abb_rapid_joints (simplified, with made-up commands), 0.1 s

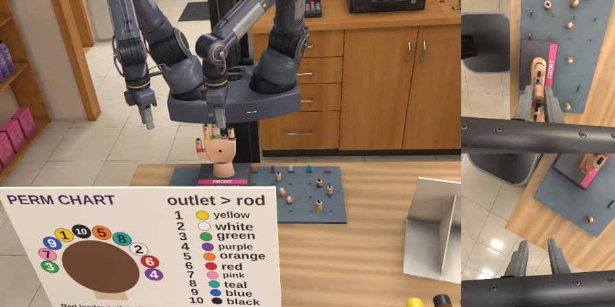R joints -1 12 -2 118 -25 53 74, 371 -250 1012, 0 0 -100, 86 50 0, 28. L joints -28 40 13 95 -27 63 -41, 412 -28 1020, 0 1 -100, 99 -11 0, 15. Torso joints 561. Camera 1580 64 1737, -81 -5 -58, 0 100 -9
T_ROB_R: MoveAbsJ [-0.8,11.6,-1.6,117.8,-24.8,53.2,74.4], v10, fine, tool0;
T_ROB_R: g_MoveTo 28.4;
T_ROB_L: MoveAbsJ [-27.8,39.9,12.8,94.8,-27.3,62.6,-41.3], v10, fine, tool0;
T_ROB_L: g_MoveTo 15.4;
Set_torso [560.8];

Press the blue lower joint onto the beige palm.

T_ROB_L: MoveAbsJ [-27.6,40.2,12.6,95.4,-27.6,61.6,-41.1], v30, fine, tool0;
T_ROB_L: g_MoveTo 0.0;
